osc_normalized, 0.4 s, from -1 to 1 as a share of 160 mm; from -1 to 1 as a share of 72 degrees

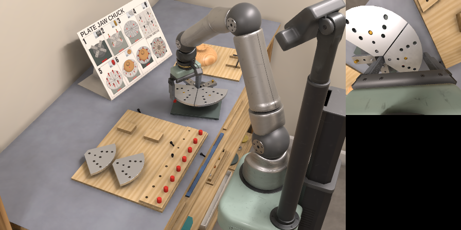R 432 -239 88, 0 0 -100, 51 86 0, 110. Base. Camera -130 1112 1205, 32 -70 -65, -91 -42 0

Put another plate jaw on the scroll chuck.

[0.001, 0.028, 0.143, 0.000, 0.000, -0.007, -1.00, 0.000, 0.000, 0.000]
